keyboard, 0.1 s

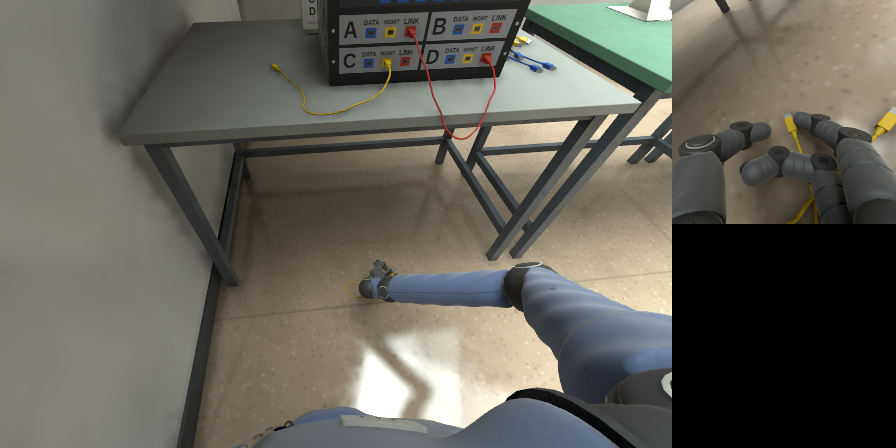R 238 1121 662, 46 65 61, 56 33 -76, 3, tips 0 -28 169, 15 21 178, -15 -25 119. Base. Head -7 49. Camera 1164, 0 76 65, 100 0 0

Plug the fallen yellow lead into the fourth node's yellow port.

> d2 f3 w2 e1
